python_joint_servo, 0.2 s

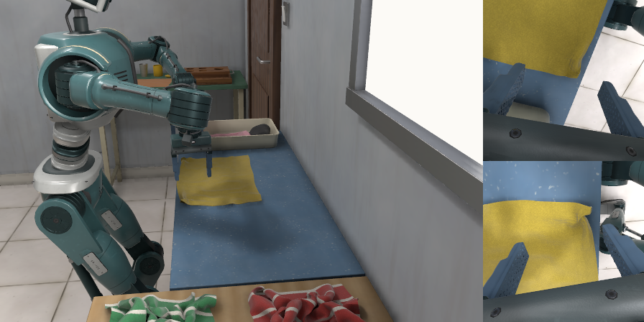R joints 86 35 -105 128 -104 79 -2, 311 -97 893, 1 -1 -100, -99 -13 -1, 84. L joints 84 66 -107 137 71 -76 -14, 296 230 889, 1 0 -100, -100 -5 -1, 83. Torso joints 418. Base. Camera 324 -1369 1428, 9 93 -37, 99 -11 -2
right.servo_j([1.493, 0.603, -1.839, 2.226, -1.821, 1.374, -0.041])
right.gripper.move(0.084)
left.servo_j([1.463, 1.147, -1.864, 2.388, 1.239, -1.334, -0.237])
left.gripper.move(0.083)
torso.move(0.418)
base.move(0.000, 0.000, 0.000)

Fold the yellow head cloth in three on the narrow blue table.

right.servo_j([1.520, 0.506, -1.818, 2.109, -1.775, 1.388, -0.232])
right.gripper.move(0.087)
left.servo_j([1.461, 1.139, -1.855, 2.394, 1.239, -1.350, -0.163])
